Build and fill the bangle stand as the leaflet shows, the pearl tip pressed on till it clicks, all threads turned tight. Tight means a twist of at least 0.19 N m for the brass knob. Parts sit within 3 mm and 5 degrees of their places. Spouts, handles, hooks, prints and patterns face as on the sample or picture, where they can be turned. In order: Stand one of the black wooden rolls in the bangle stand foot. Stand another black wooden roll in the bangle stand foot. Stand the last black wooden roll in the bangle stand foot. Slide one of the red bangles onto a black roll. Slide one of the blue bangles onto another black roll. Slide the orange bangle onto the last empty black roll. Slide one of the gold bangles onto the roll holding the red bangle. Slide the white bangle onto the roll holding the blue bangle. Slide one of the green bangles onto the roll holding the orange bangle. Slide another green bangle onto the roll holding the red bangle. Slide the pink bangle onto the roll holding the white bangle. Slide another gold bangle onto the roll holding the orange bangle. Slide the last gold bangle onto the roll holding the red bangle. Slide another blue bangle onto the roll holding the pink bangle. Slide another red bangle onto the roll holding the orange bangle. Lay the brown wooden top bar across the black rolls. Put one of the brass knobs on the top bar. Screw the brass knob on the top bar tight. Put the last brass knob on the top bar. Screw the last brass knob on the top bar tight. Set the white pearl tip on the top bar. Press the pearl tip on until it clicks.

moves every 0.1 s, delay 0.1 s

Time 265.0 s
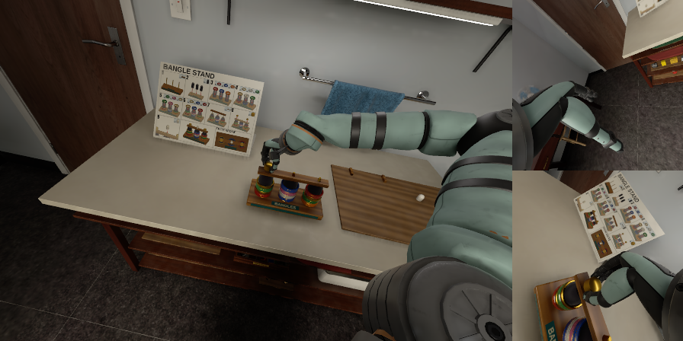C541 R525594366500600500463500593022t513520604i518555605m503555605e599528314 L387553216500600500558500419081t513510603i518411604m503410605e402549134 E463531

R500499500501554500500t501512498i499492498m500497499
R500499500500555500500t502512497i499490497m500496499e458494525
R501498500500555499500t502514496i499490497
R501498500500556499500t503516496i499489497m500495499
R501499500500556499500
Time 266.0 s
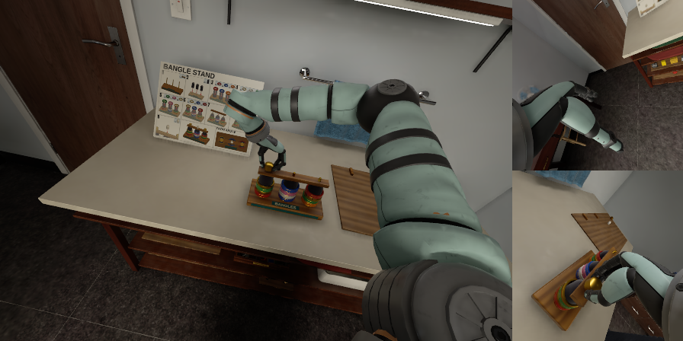C541 R526594366500600500599500487019t512522604i517554605m503555605e563528332 L387553216500600500558500419081t513510603i518411604m503410605e403549134 E463531

R501499499500554500500
R501499499500554500500
R501499499500554500500
R501499499500554500500
R501499499501554500500
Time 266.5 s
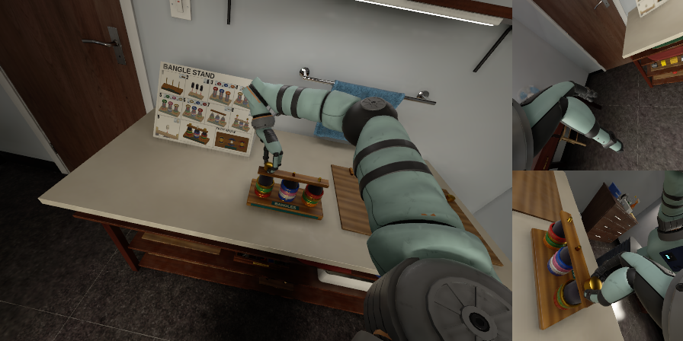C541 R525594366500600500538500407019t513523604i517555605m503555605e561537334 L387553216500600500558500419081t513510603i518411604m503410605e403549134 E463531

R500499499501551500500e530527496
R501499499500532500500
Rt500516496i500487496
hold
hold
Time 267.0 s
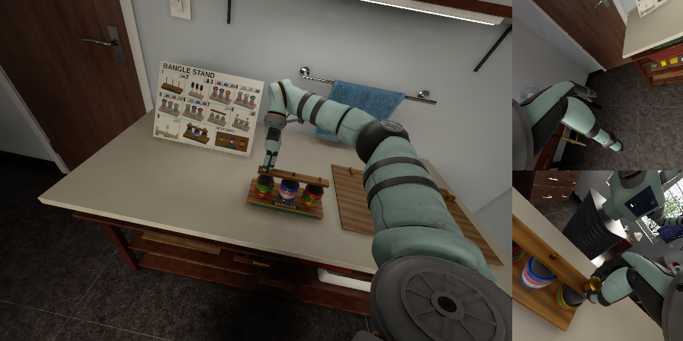C541 R526594366500600500479500402019t513523604i518555606m503555605e572546333 L387553216500600500558500419081t513510603i518411604m503410605e402549134 E463531

Rt501512497i499491497
Rt500504499i499497499m500499499
Rt500499500i500501500m500501500
R500499499500496500500t500499500i500501500m500501500
R500499499500477500500t500498500i500502500m500502500
R501499500500456501500t500498500i500502500m500503500
R500498500500447500500t500496500i500504500m500504500
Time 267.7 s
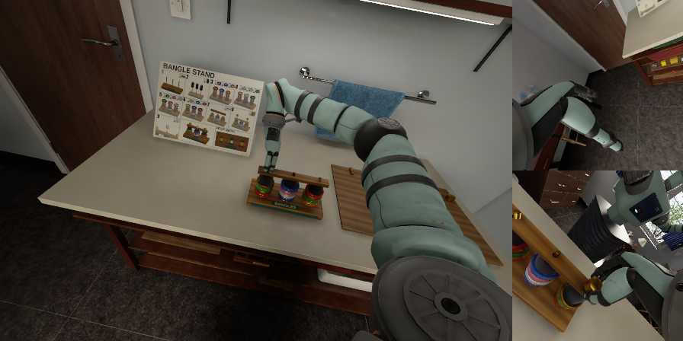C541 R525594366500600500495500400023t513520605i518557606m503556605e569544334 L387553215500600500558500419081t513510603i518411604m503410605e402549134 E463531

R500498499501445500500t500498500
R500498498501444500500i500503500
R501498499500444499500i500501500
R502498500500445499500
R501498500500445500500
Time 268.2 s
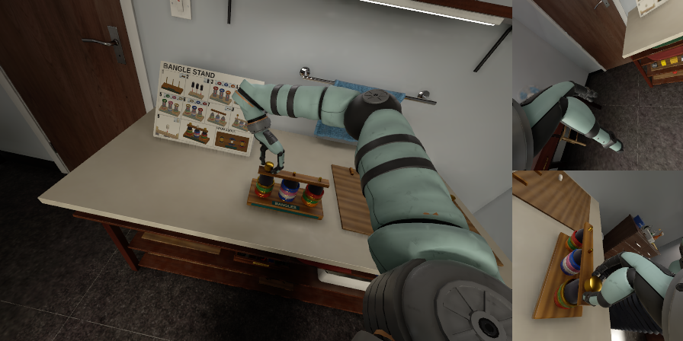C541 R526594366500600500584500445030t513518605i518561606m503560605e560532334 L388553215500600500558500419081t513510603i518411604m503410605e403549134 E463531

R500498500500445500500
R500499499500446500500
R501499499500446500500
R501498499500446500500
R501498499500446501500
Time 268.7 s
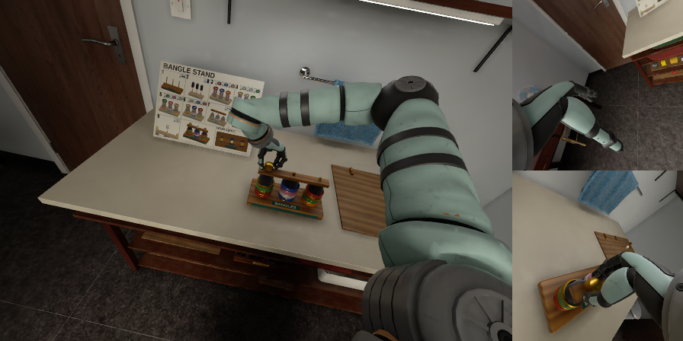C541 R526594366501600500589500546030t513518605i518561606m503560605e570525330 L388553215500600500558500419081t513510603i518411604m503410605e403549134 E463531

R501499499500446501500
R501499500500446500500
R501499500499446500500
R501499499499446501500
R501499499500450502500
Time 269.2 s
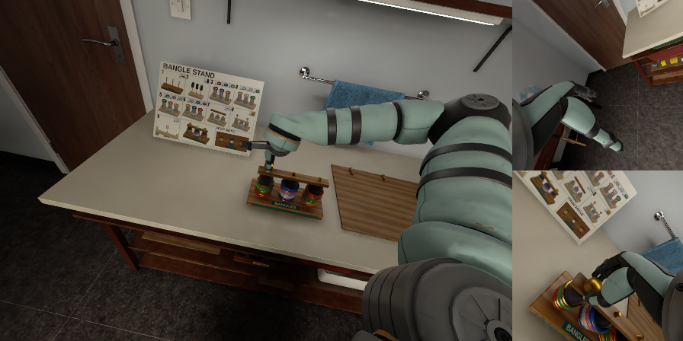C541 R525594366501600500503500600030t513518605i518561606m503560605e592527320 L387553216500600500558500419081t513510603i518411604m503410605e402549134 E463531

R501498500500469502500
R501498501500490501500
R501498501
hold
Rt500503500i500496500m500498500
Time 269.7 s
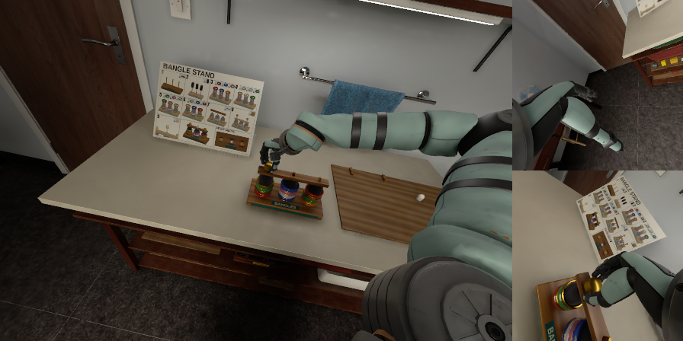C541 R525594366500600501456500590030t513518605i518561606m503560605e599528314 L387553216500600500558500419081t513510603i518411604m503410605e402549134 E463531

R501499499t500505500i500493500m500495500
Rt500505500
Rt499500500i500495500m500495500
Rt500503499i500497499m501500500
Rt501509498i500493498m501499499
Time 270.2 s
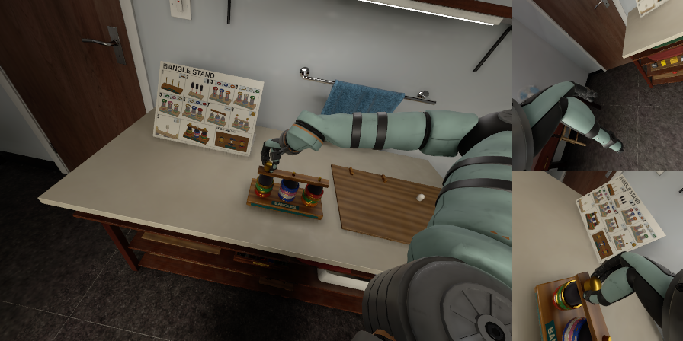C541 R525594366500600500456500590023t513520605i518555606m503555605e600528314 L387553216500600500558500419081t513510603i518411604m503410605e402549135 E463531

R501499499500503500500t501516496i499491497m500498499
R501499499499523500500t501516496i499490497m500497499
R501499500500544500500t501516496i499489497m500496499
R501499501501554500500i499488496m500495498
R501499501500556500500t502517495i499487496e457496526
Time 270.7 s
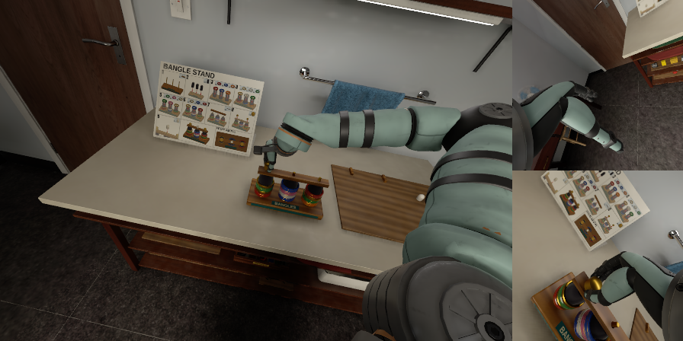C541 R525594366500600500499500600020t512522604i518554606m504555605e595528318 L387553216500600500558500419081t513510603i518411604m503410605e402549135 E463531

R501499500500555500500
R502499500500555499500
R502499499500555499500
R502499499500555499500
R502499499500555499500
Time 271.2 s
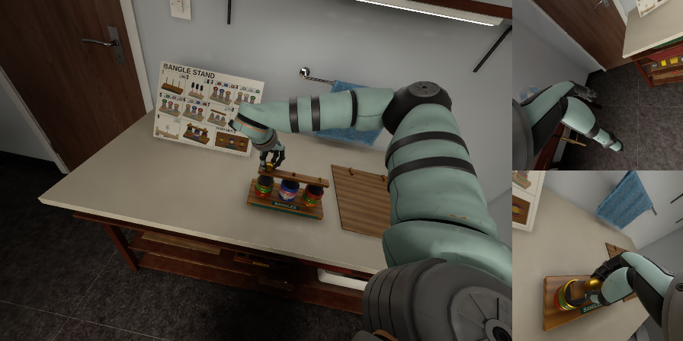C541 R525595366500600500587500549019t512522604i518554605m503555604e573527329 L387553216500600500558500419081t513510603i518411604m503410605e403549134 E463531

R502499499500555500500
R501499499500555500500
R501499498500554500500
R501499498500554500500
R501499499500554500500
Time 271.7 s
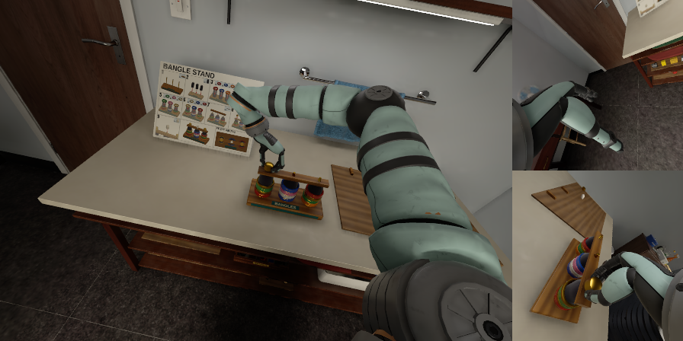C541 R526595366500600500585500448019t512522604i518554606m503555604e560531333 L387553215500600500558500419081t513510603i518411604m503410605e403549134 E463531

R500499499500554500500
R500499498500554500500
R500499498500554500500
R500499499500551500500
R501498499500532500500
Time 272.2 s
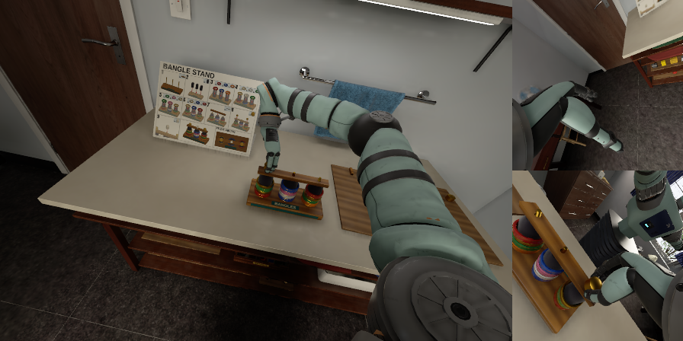C541 R525595366500600500498500400019t513523604i518554606m503555604e566542334 L387553215500600500558500419081t513510603i518411604m503410605e402549134 E463531

hold
Rt503514496i500489496
R499499499501500500500t503512497i500491497m500497499
Rt502514496i499490497
R501498499t502516495i499489496m501496499
